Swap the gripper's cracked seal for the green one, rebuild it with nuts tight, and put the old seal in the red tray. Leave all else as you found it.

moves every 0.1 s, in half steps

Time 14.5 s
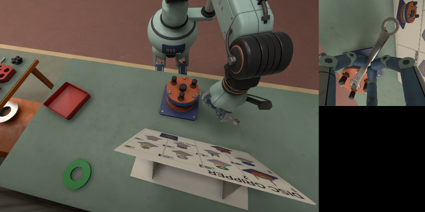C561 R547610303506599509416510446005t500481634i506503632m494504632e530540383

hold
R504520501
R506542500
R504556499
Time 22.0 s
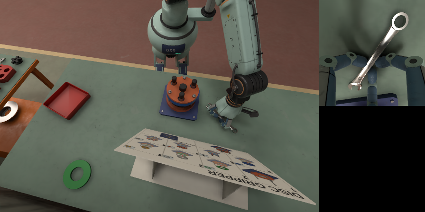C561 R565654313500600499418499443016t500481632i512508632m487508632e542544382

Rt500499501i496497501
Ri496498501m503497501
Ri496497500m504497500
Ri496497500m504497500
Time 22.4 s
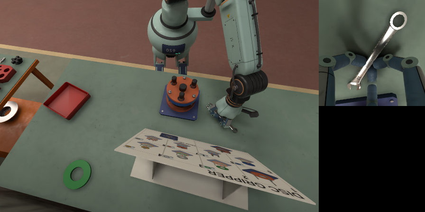C561 R565654313500600498418499443012t500480632i508506633m491506633e542544382

Ri496497500m504497500
Ri496497500m504497500
Rt500502500i499499499m501499499
Rt500505498i496497496m503497496
Rm504497496
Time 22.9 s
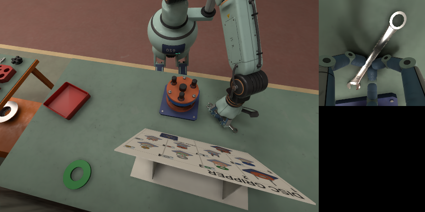C561 R565654313500600499418499443009t500480633i507505633m493505633e542544382

hold
hold
R499496502
R499486502
R500480500
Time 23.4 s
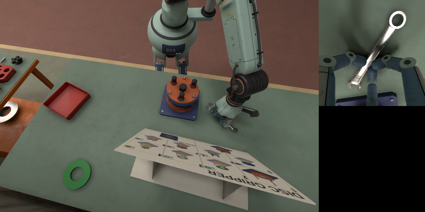C561 R565653313500600499418499443008t500481633i507505632m493505632e541543383

R500476500
R500474500
R500476500
R500484500
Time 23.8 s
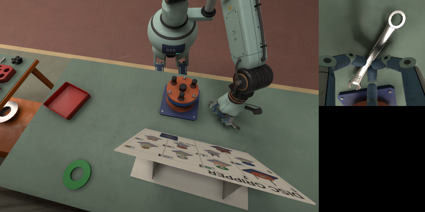C561 R565647313500600499418499443008t500481633i507504632m493505632e541540384

hold
hold
hold
R500476500503500497500
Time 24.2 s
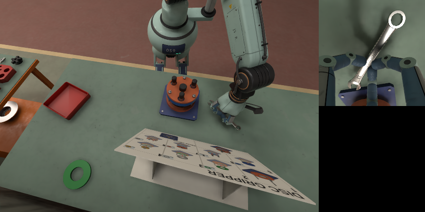C561 R565646313500600499418500443008t500481633i507504632m493505632e541540384

R501450498504500493500
R498430499505502491500
R498418499507502492500
R500406500507502492500
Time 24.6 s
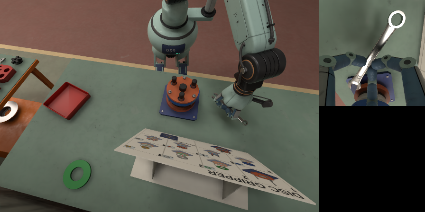C561 R565630313506600503417507444008t500481633i507504632m493505632e538535387

R495402496506502494500
R469412486504504495500
R441438475
R424472469502502501500
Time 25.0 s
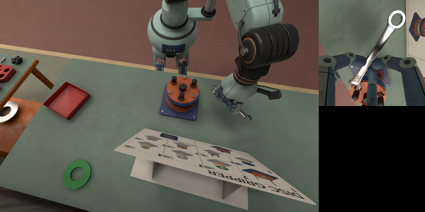C561 R559614310509599504416510446008t500481633i507504632m493505632e534531390

R422504469502502501500
R443534475
R468552488
R487554496
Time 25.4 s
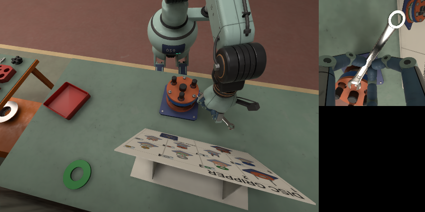C561 R546622305509599506416511447008t500481633i507504632m493505632e529536385

R496544499
R500524500
hold
hold
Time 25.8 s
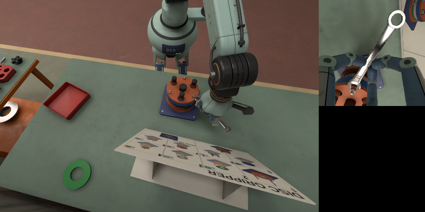C561 R546626305509599505416510447008t500481633i507504632m493505632e529537384

hold
R499500502
R496502505
R494502506
R492500506
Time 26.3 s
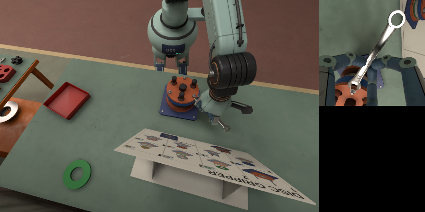C561 R545626306509599505416510447008t500481633i507504632m493505632e529537384

R494498506
R494498506
hold
hold
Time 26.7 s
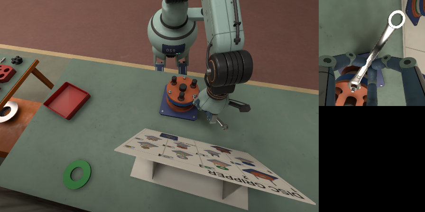C561 R544626307509599505416510447008t500481633i507504632m493505632e528535385

hold
R497500503
R492500506
R491500508
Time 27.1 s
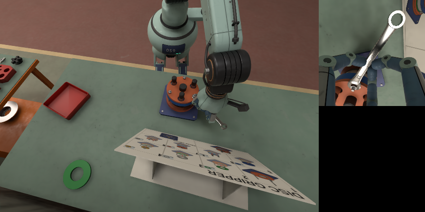C561 R543626308509599505416510447008t500481633i507504632m493505632e528535386

R493500508
R499500508500494500500
R506498506500486500500
R508498507500482500500
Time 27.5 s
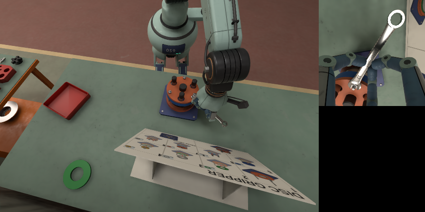C561 R543626309509599506420510441008t500481633i507504632m493505632e528534387

R508498507500482500500
R510500507500482500500
R510500507502480501500
R511500510502474501500
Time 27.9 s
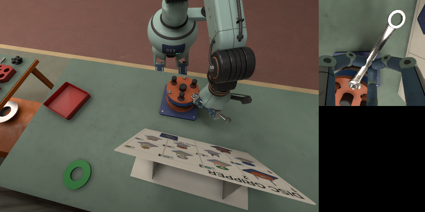C561 R545626311507599507429510430008t500481633i507504632m493505632e529533387

R514500515500470500500
R515500518500468500500
R517500520500466500500t500504498i495495496m505495496
R514500521500464500500t500505498i494494496m506494496
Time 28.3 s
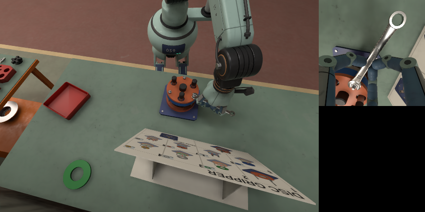C561 R548627314505599509446510417008t500481633i507505633m493506633e530532388

R511498518500466500500t500506497i493495495m506495495
R509498518500468500500i492495494m507494494
R508500520500468500500t500507496m508494494
R508500521500466500500t500508495i491494493m508494493
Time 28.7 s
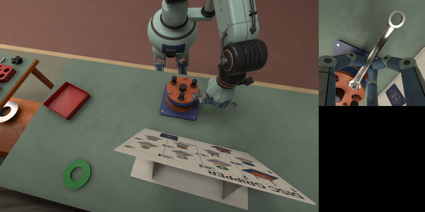C561 R550627319502600509472510405007t500481633i506505633m494505633e532530391

R506498521500466500500
R506498521502466501500
R504500520502470501500
R503500511500480500500
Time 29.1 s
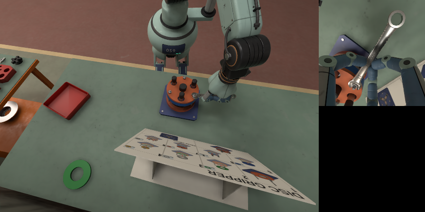C561 R551626323500599510495510401007t500481633i506505633m494505633e533527393

hold
hold
hold
R499498496500506500500
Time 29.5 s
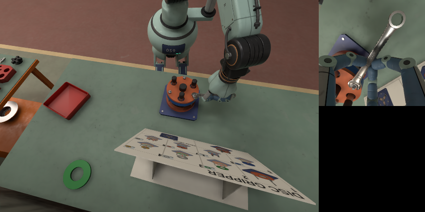C561 R551626323500600510496510401007t500481633i506505633m494505633e533527393

R500498494500512500500
R507500498
R514500502
R520500504
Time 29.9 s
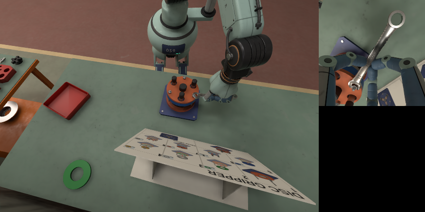C561 R553626323500599510491510401007t500481633i506505633m494505633e533528393

R520500502
R518498502
R516496503
R510496503
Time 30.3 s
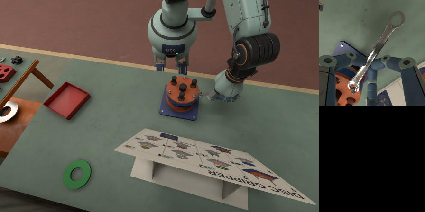C561 R556626323500599510491510401006t500481634i506504632m494504632e535528393

hold
hold
hold
R500472500504500499500
R497446503509498497500
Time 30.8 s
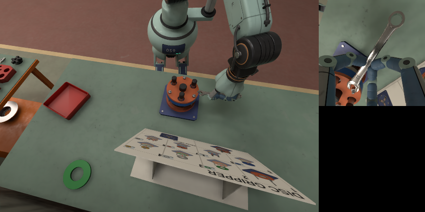C561 R557624323500599511491511401006t500481634i506504632m494504632e535527393

R488440525513486498500
R477448553513468498500
R463468583513440500500
R454488603515420500500
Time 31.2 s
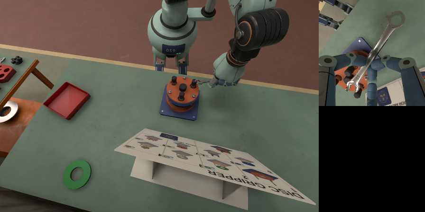C561 R553613331499598519509519402006t500481634i506504632m494504632e532520400

R452498611515410505500
R451500612515408507500
R452504609512412508500
R455510601512418508500
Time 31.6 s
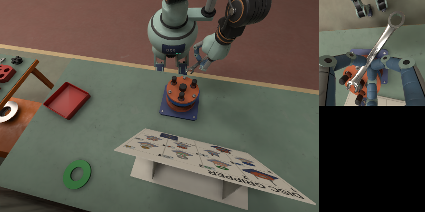C561 R541613358479596520571529436006t500481634i506504632m494504632e530510416

R469532572508446507500
R480554542503476503500
R492560518502492501500
R496550507
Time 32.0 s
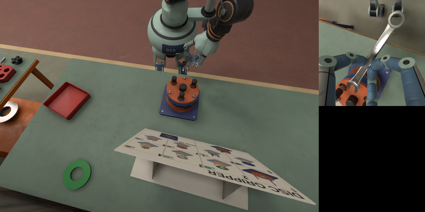C561 R536621369472594517584533456006t500481634i506503632m494504631e529508420

R499526502
hold
R500500500
hold
hold
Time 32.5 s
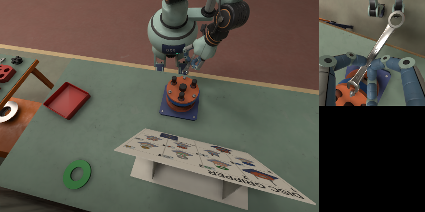C561 R536626369472594518584533457006t500481634i506503632m494504631e530509418

R501502496501500503500
R501504492502500507500
R499506489504498508500
R499504489502498507500
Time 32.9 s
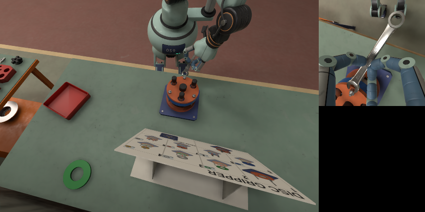C561 R536627367468593519583537458006t500481634i506503632m494504631e531510415

R499502489501500504500
R499500491
hold
hold
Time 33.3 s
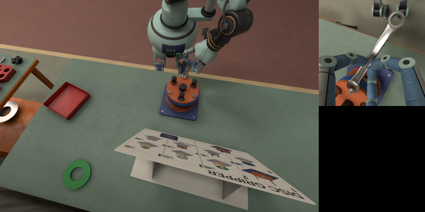C561 R535628366466592519582539458006t500481634i506503632m494504631e532512413

R501500498
hold
hold
R499498496
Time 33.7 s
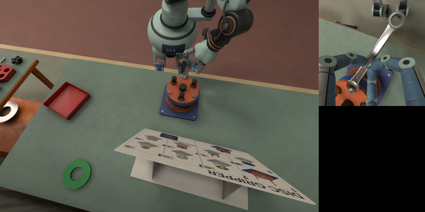C561 R536628365466592519582539458006t500481634i506503632m494504631e532512413

R499498491
R497500489
R497500491500498500500
R495500496500492500500
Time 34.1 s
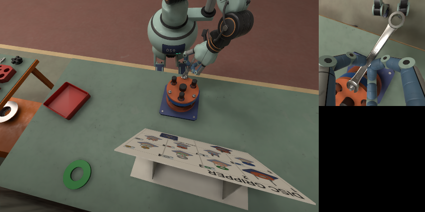C561 R535627363466592519583539459006t500481634i506503632m494504631e532512412

R493500502500486500500
R490498505500482500500
R489498507500482500500
R490500505500482500500
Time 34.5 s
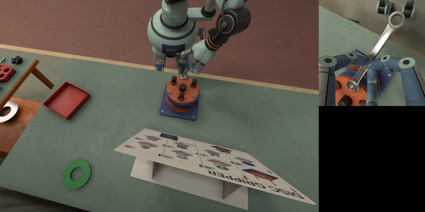C561 R533627364464592515587539470006t500481634i506503632m494504631e531511414

R490500505500480500500
R486500506500474500500
R481500507500470500500
R479498506499468502500
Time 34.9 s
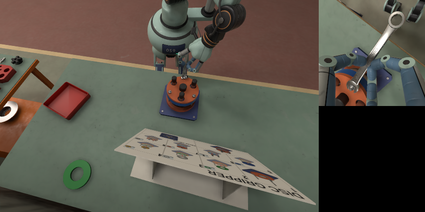C561 R530628365462592508591539486006t500481634i506503632m494504631e530509417

R480498504499466502500
R480500504500466500500
R479500502500466500500
R479500502500466500500
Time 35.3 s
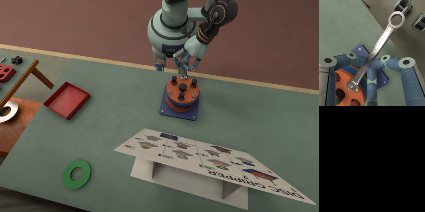C561 R525628365461592497591539512006t500481634i506503632m494504631e528507422

R481498500500466500500
R480500498500466500500
R480500498500466500500
R480500496500466500500
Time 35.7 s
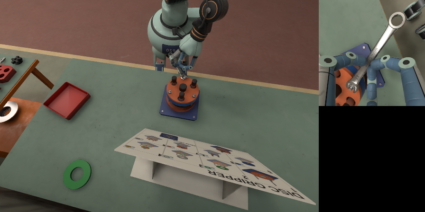C561 R520628365463592487585539535006t500481634i505503632m494503631e526505427

R483498494499470502500
R489498496499482502500
hold
R500500500500498500500
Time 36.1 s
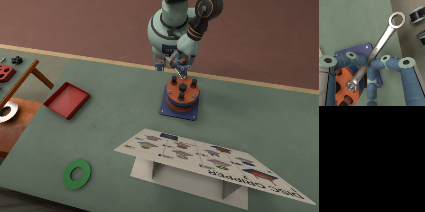C561 R518627364464592482580540545006t500481634i506503632m494503631e524504429

hold
hold
R504500501500506500500
R505500504500512500500
R500498506
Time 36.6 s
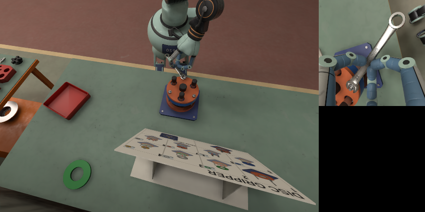C561 R519628364463592484582540541006t500481634i506503632m494503631e525504428

R493498510
R489500513
R489500515
R489498515
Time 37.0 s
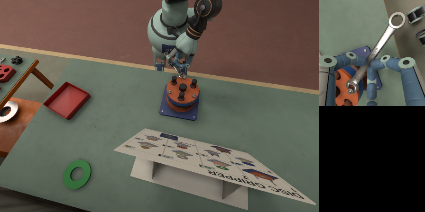C561 R517627367463592484582540540006t500481634i506503632m494503631e524503430

R490496511
R494496506
hold
R500500500
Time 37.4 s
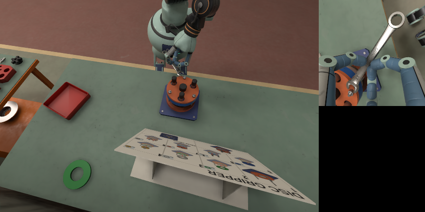C561 R515627369463592484582540540006t500481634i506503632m494503631e523503432

hold
R500496500501500498500
R500480500502500494500
R498462499505502491500
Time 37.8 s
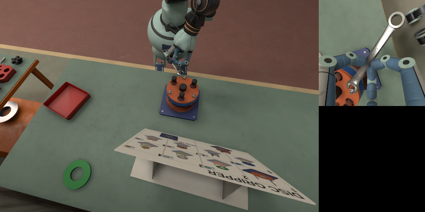C561 R515625368465592485583538541006t500481634i506503632m494503631e523502434

R496442499506504489500
R490430493506510489500
R465444478506544489500
R437464461504582489500
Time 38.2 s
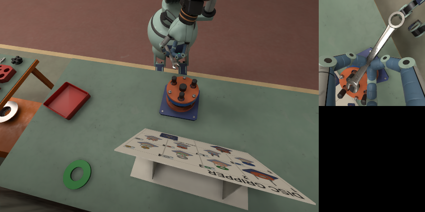C561 R512612367471596493591530528006t500481634i506503632m494503631e521501440

R422486450502598494500
R416496448501600498500
R413500449500600500500
R413500451500600500500
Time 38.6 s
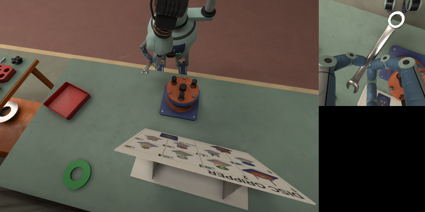C561 R494610357478597513587525458006t500481634i506503632m494503631e518506423

R413500451501600503500
R413500451501598503500
R411502450500598500500
R413504451500598500500
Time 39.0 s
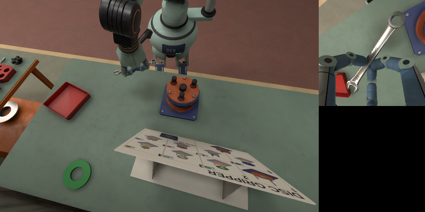C561 R473611345497597526527526407006t500481634i506503632m494503631e506517406

R419518457499600502500
R432538463499600502500
R460564481500598500500
R485588495500598500500
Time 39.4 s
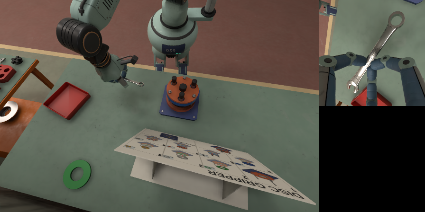C561 R461621339516596522456527414006t500481634i506503632m494503631e493529396

R497598501499600502500
R501596503499592502500
R501590503497560501500
R501580503497522501500
